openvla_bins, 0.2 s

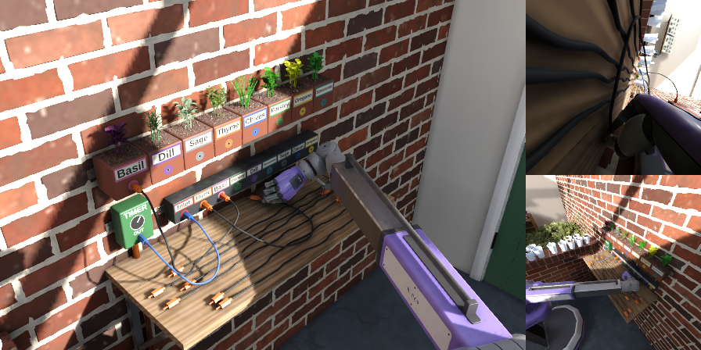R 8 70 1535, -78 29 56, -36 52 -77, 0, tips 15 41 122, 16 57 121, 6 34 79, -8 30 72, -17 31 64. Base. Camera 878, 0 -85 -53

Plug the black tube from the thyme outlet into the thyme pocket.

142 130 125 125 132 122 0 128 128 128 128 128 128 128 128 130 128 128 128 128 128 129 128 128 128
